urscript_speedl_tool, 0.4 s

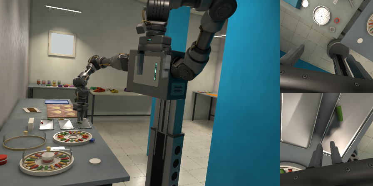R -410 449 1602, 0 100 0, 56 0 83, 20. L 42 23 740, 0 100 0, -66 0 75, 110. Base. Camera 509, 1 13 99, 100 -9 0

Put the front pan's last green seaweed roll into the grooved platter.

speedl(in_tool([0.126, 0.108, 0.028, 0.00, 0.00, -0.05]), a=5) # right
rq_move(209) # right
speedl(in_tool([0.000, 0.000, 0.000, 0.00, 0.00, 0.00]), a=5) # left
rq_move(0) # left
set_base([0.000, 0.000, 0.000])
